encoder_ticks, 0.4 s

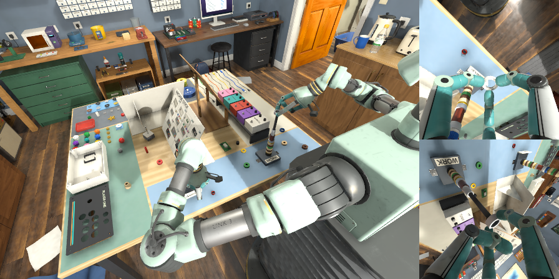R joints 65 39 -50 132 101 -101 58, 454 -60 310, 37 54 -75, 43 62 66, 33, tips 0 28 102, 21 11 148, -19 10 147. L joints 24 71 -24 125 121 -126 71, 345 401 160, 0 0 -100, -97 26 0, 23, tips 0 21 132, 16 -9 133, -17 -10 132. Torso joints 415. Base. Camera -75 504 857, 66 -27 -70, -42 -91 -5
2787,2491,1475,3555,3201,904,2709,33,0,28,102,21,11,148,-19,10,147,2318,2861,1779,3473,3419,620,2851,23,0,21,132,16,-9,133,-17,-10,132,415,0,0,2048

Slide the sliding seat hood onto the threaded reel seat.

2675,2492,1474,3554,3091,945,2641,18,0,28,103,10,10,144,-9,9,144,2318,2861,1779,3473,3420,620,2851,8,0,16,130,9,-7,130,-10,-6,128,415,0,0,2048
